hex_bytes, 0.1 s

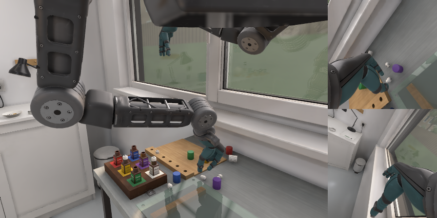R 6 11 1035, 0 100 0, -27 0 96, 96, tips 15 -12 123, 21 106 124, 4 106 125, -13 107 122. L 126 382 627, -32 94 11, -82 -22 -53, 16, tips 15 -25 124, 15 -68 126, 6 -44 74, -10 -40 66. Camera 432, -1 27 96, 100 3 0

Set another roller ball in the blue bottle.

8008008008008008000008008008008008008008008008008008008008157EC83C800800800D6E800800800802815801800800800800800800
